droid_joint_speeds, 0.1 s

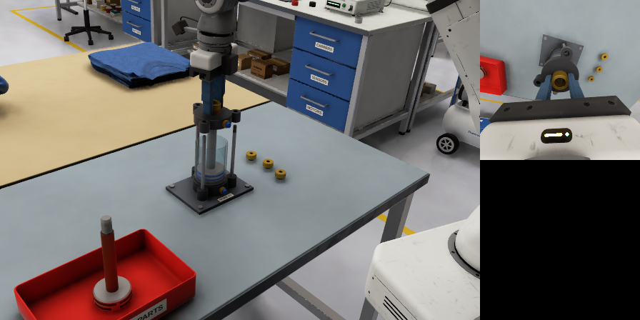R joints -38 30 84 0 65 0, 520 363 210, 0 0 -100, 61 -79 0, 31. Torso joints 480. Camera -327 716 611, 77 -39 -50, -41 -91 7

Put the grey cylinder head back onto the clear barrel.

[0.00, 0.07, 0.07, 0.00, -0.14, 0.00, 1.00, 0.000]
